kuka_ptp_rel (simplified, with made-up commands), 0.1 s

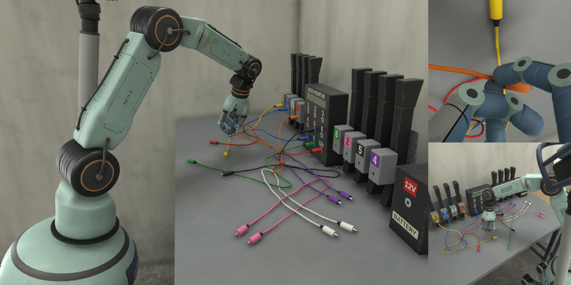R joints -34 19 89 13 64 -102, 371 341 74, -20 24 -95, -62 72 31, 14, tips 0 29 102, 8 -2 134, -8 -2 134. Torso joints 140. Base. Camera 199 -788 447, 9 94 -33, 99 -12 -6

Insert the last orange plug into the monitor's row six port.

PTP_REL {A1 1.09, A2 -1.25, A3 1.01, A4 -0.03, A5 -1.74, A6 5.49}
GRIP(17.0)
